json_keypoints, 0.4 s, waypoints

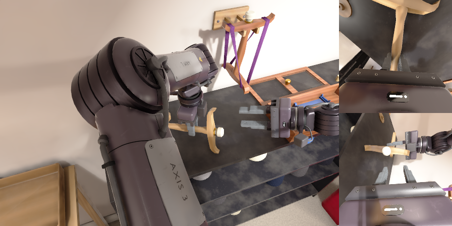R 474 -99 1155, 61 73 -31, 24 21 95, 44. L 535 37 1087, -11 -9 -99, 76 -65 -2, 21. Base. Camera 130 251 1661, 64 -21 -74, -33 -94 -2
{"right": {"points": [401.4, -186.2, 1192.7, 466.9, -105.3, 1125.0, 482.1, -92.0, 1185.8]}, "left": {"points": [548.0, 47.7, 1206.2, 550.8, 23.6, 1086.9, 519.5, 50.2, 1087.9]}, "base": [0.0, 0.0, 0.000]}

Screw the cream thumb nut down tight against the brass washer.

{"right": {"points": [405.4, -195.1, 1198.9, 470.8, -114.1, 1131.2, 486.0, -100.8, 1192.0]}, "left": {"points": [548.3, 48.0, 1206.5, 543.0, 30.8, 1087.5, 527.8, 43.8, 1087.9]}, "base": [-0.1, 0.1, 0.000]}
